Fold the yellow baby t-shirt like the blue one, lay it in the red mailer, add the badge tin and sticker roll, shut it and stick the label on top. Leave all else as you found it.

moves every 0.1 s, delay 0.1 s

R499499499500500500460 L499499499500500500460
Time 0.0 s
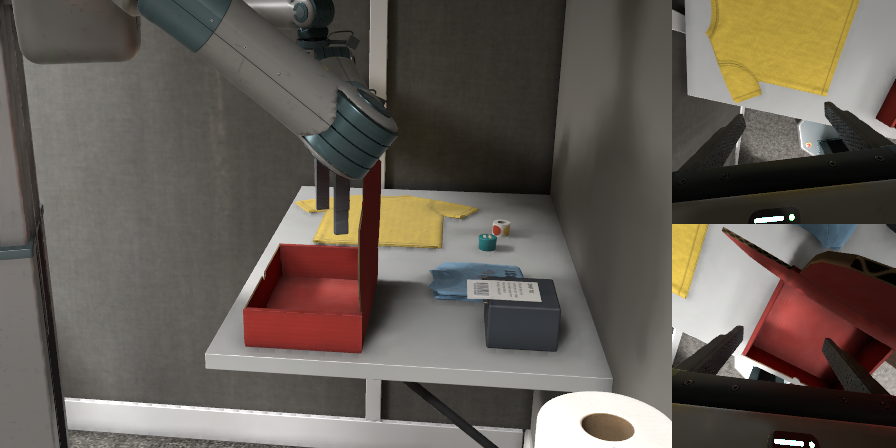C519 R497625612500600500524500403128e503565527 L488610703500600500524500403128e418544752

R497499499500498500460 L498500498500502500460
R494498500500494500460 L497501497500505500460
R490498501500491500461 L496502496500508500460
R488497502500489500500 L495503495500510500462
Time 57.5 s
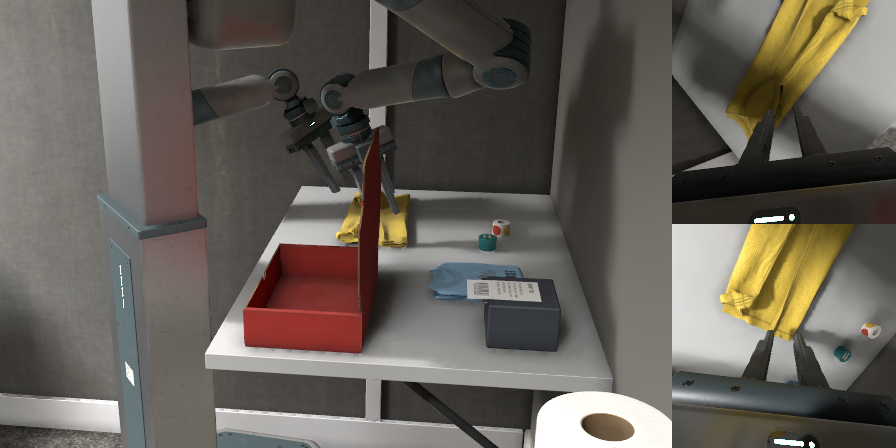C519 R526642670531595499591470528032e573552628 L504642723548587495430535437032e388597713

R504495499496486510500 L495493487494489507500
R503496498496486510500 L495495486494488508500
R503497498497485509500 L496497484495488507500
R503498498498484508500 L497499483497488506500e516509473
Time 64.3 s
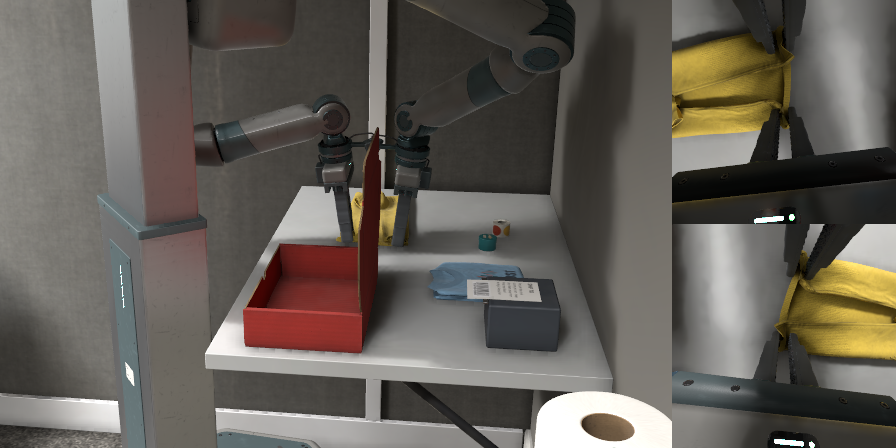C519 R531657669489599508513493599015e584543609 L506657674513599506488507401015e413602665

R500502502 L499502504
R500502503500500500494 L499502505500500500494
R500501505499500500494 L499502506500500500494
R500501505 L499502506
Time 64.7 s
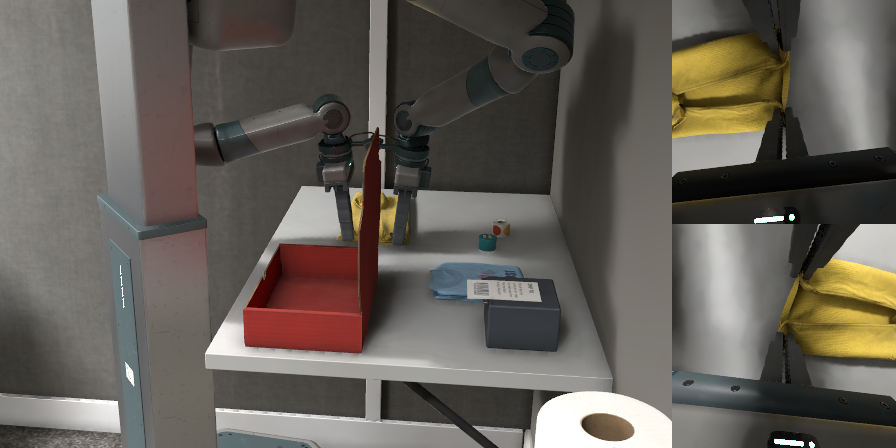C519 R531657670489599509513493599005e583543609 L506657675513599506488507401006e413603665

hold
R499502501500500500500 L498502503
hold
L498502502500500501490
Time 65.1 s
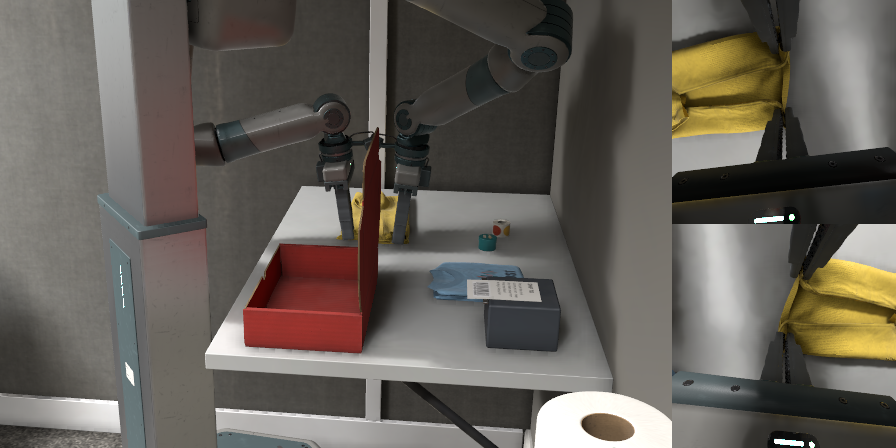C519 R532657671489599508513493599005e583543611 L506657676513599506488507401006e413603666

hold
hold
hold
L498502501500500500500e499502511
Le499505529
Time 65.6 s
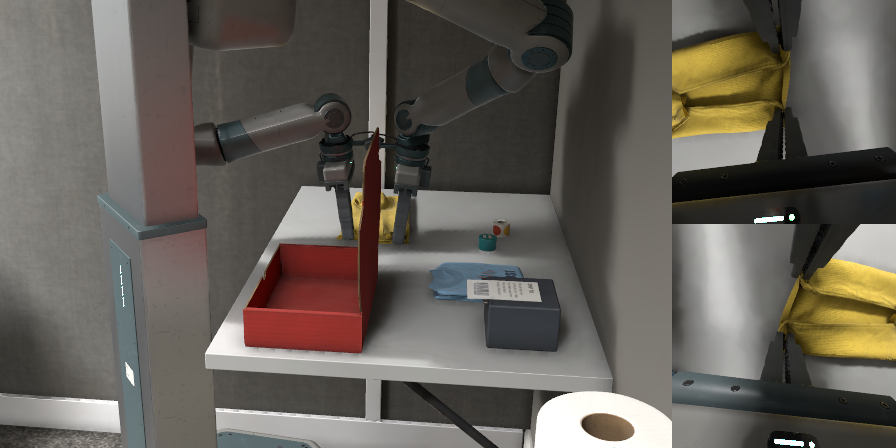C519 R532657671489599508513493599005e583543611 L506657677513599506488507401005e414603666

L499502501e501508545
Le504508553
Le507506556
Le509504556
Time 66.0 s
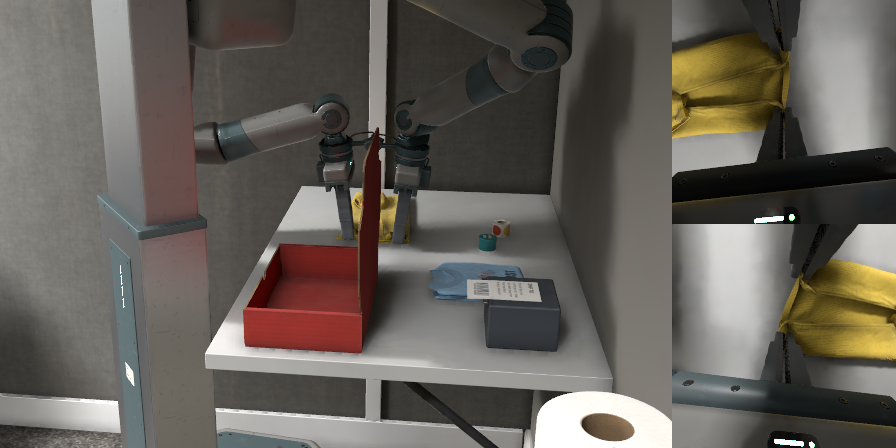C519 R532657671489599508513493599005e583543611 L506657677513599506488508401005e414605678

L498502500e511502555
Le514500554
Le516498553
Le519496552
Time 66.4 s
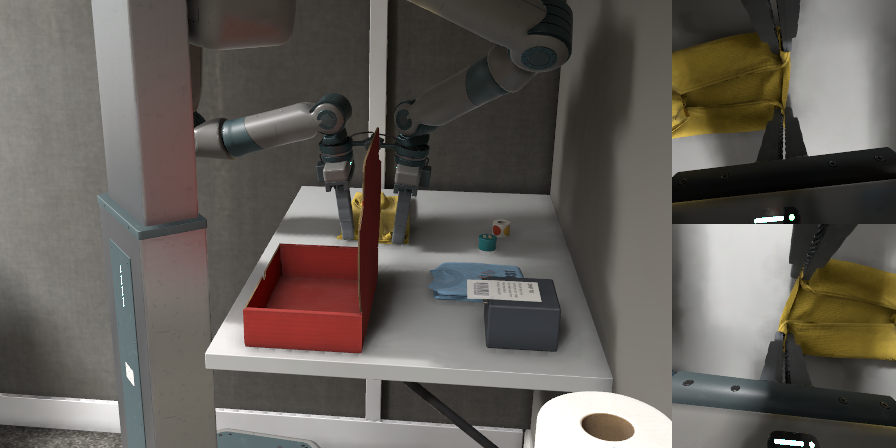C519 R532657671489599508513493599005e583543611 L506657677513599506488508401005e418606697

Le521494550
Le523492548
Le524490546
Le526488544
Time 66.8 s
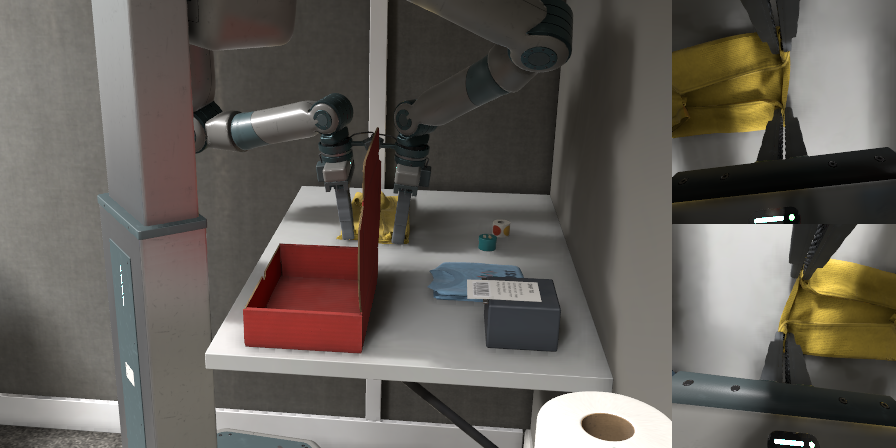C519 R532657671489599508513493599005e583543611 L507657677514599506488508401005e425604714

L498502501e528486542
Le529484540
Le531482538
Le532481536
